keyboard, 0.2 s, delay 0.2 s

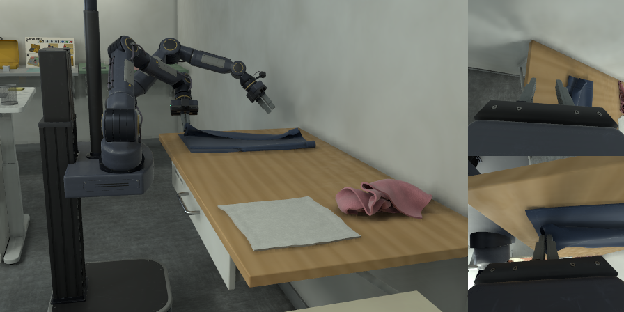R -179 443 1893, 16 73 -66, 97 0 24, 3. L 171 392 2097, 65 71 -27, 25 -53 -81, 40. Base. Camera 1354, 1 28 96, 100 -3 0

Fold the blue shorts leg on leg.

R> a1 f1 w2 k2 l1 L> a1 r1 w2
